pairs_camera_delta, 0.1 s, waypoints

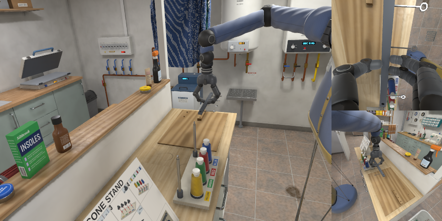R 240 -46 1337, 8 91 40, 93 8 -36, 15, tips 0 -22 159, 15 15 160, -15 15 160. Base. Camera 1600, -7 -92 -39

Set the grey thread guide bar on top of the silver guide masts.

position x=-16 y=+7 z=-36 rotation rx=-0.3 ry=-0.2 rz=-0.6 grip=-15 thumb thumb_x=+0 thumb_y=+5 thumb_z=-2 index index_x=+0 index_y=-4 index_z=-2 middle middle_x=+0 middle_y=-4 middle_z=-2 | base forward=+0 left=+0 turn_left=-0.1
